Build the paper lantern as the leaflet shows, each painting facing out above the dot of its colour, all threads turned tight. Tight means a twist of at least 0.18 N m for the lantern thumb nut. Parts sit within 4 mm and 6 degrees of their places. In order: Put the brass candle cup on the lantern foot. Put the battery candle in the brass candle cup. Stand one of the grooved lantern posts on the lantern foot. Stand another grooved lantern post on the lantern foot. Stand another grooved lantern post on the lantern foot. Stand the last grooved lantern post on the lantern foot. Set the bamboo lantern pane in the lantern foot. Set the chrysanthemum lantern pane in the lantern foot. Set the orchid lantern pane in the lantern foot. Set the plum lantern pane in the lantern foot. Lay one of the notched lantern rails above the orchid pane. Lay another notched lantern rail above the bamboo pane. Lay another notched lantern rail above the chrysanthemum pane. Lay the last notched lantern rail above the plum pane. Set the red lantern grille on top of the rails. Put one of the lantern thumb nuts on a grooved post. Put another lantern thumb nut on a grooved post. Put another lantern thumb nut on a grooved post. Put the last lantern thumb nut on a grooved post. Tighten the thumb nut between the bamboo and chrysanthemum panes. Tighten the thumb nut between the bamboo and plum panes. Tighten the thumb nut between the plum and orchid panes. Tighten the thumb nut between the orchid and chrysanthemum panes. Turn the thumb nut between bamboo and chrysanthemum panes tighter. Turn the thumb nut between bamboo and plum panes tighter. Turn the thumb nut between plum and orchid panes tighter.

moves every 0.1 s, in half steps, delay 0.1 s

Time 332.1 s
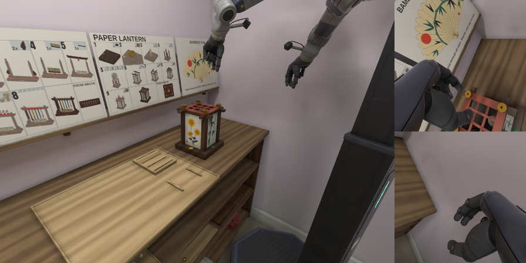C524 R617538487500600500503500600034t515523625i524571626m506571625r490540567l479539560e594461392 L524520477501600499522499403021t515478624i515428625m506457574r490460566l479461560e593433452

hold
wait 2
L503498497t500504501i500495501m500500504
Lt500514502i500484502m499495522
Lt500524501i504475500m498473543
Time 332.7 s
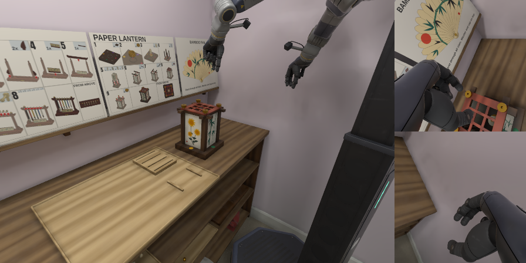C524 R618538487500600500503500600034t515523625i524571626m506571625r490540567l479539560e594461392 L524520477501600500522499403022t515479624i515427626m506457575r490460566l479461560e593433452

Lt500527498i505477498m498449544
Lt500520497i506483497m501444526
Li505491498m502468506
Lm502484500
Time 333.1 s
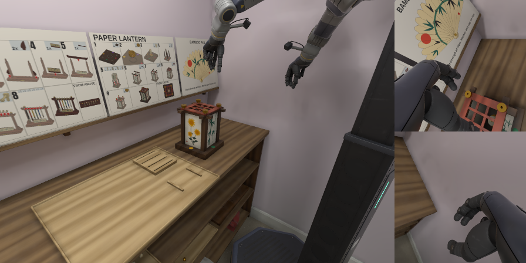C524 R618538487500600500503500600034t515523625i524571626m506571625r490540567l479539560e594461392 L524520477501600500522499403089t515508624i520398625m504410626r490460566l479461560e593433452

hold
L500500497500498500500t500497501i501507501m500505500
L492506497500494500500t500489501i500516501m500511499
L483520494500490500500m500511500
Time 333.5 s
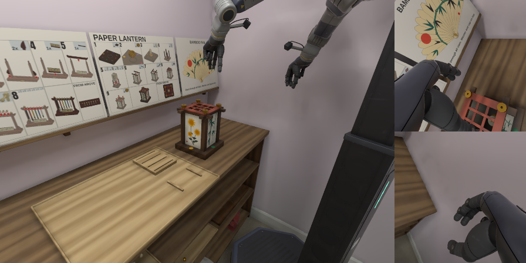C524 R618538487500600500503500600034t515523625i524571626m506571625r490540567l479539560e594461392 L524520477501600500523499403096t515511623i524397625m506397626r490460566l479461560e593433452

L473544492500484500500t500488500i500512500m500512500
L466568490500480500500t500489500i500512500m500512500e475552517
L462578488501480501500t500488500i500512500m500512500e470560517
L465578489501480501500t500488500i500512500m500512500e471562510
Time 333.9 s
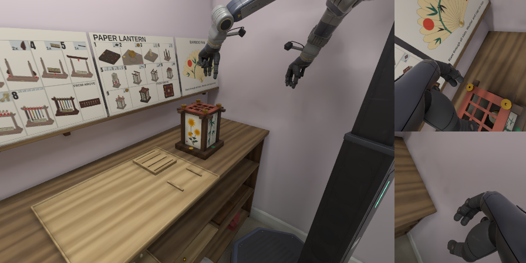C524 R618538487500600500503500600034t515523625i524571626m506571625r490540567l479539560e594461392 L518530476501600499534499406067t515496624i523415625m506413625r490460566l479461560e589440454

L469576490501482501500t500489500i500505500m500512500e477560507
L475572490500484503500t500490500i500505500m500505500e476556503
L485558492500490503500t500501500i500501500
L494540497t501498499i500505499m500502499r500500499l500500499
